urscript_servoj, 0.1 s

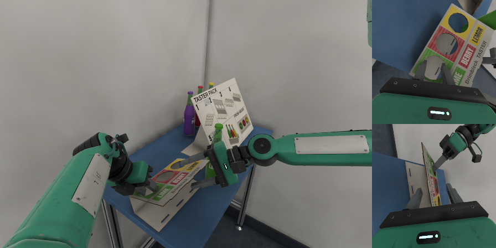R joints -32 12 -11 108 52 -18 52, 382 -153 946, 77 44 -46, 52 -1 85, 64. L joints 23 7 -51 71 -126 70 -29, 470 -74 896, -19 -51 -84, -87 -31 38, 38. Torso joints 946. Base. Camera 161 213 1322, 49 -74 -45, -83 -56 3
servoj([-0.5576, 0.2063, -0.1902, 1.8828, 0.9121, -0.3200, 0.9027]) # right
rq_move(107) # right
servoj([0.4100, 0.1176, -0.8905, 1.2307, -2.1945, 1.2203, -0.5077]) # left
rq_move(167) # left
set_torso([0.946])
set_base([0.000, 0.000, 0.0000])

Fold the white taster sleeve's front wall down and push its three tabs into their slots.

servoj([-0.6367, -0.0281, -0.0239, 2.0332, 0.6152, -0.5850, 1.0252]) # right
rq_move(62) # right
servoj([0.3810, 0.1215, -0.8795, 1.2526, -2.2304, 1.1914, -0.5236]) # left
rq_move(111) # left
set_base([0.000, 0.000, -0.0001])
